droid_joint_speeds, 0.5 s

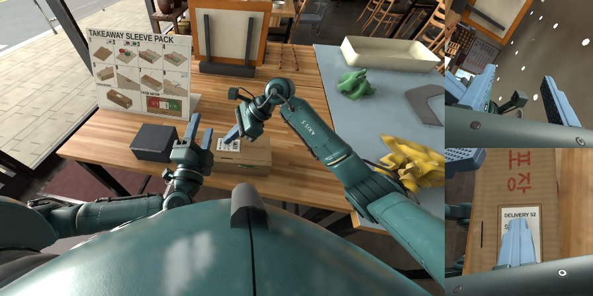R joints 47 13 -45 87 -109 89 -49, 462 33 90, -11 58 -81, 98 19 0, 0. L joints 22 38 -74 127 110 74 -161, 425 97 180, 97 -7 21, -17 38 91, 57. Torso joints 386. Base. Head 7 52. Camera 104 8 506, 61 7 -79, 11 -99 0

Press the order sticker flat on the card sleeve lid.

[-0.03, 0.01, 0.04, 0.01, -0.01, 0.02, -0.03, 1.00, 0.06, 0.55, -0.10, 0.14, -0.28, -0.32, -0.04, 0.00, 0.001, 0.000, 0.000, 0.000, 0.00, 0.00]
